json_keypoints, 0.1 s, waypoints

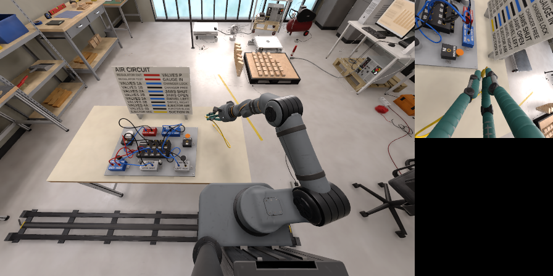R 618 155 221, 41 62 -67, 49 47 73, 15. Base. Head 0 57. Camera 9 168 911, 54 0 -84, 0 -100 0
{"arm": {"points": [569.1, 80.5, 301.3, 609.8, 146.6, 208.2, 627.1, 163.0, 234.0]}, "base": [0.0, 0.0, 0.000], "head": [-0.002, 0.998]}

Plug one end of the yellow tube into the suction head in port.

{"arm": {"points": [572.8, 109.2, 318.3, 606.5, 168.5, 219.0, 621.0, 176.1, 230.5]}}
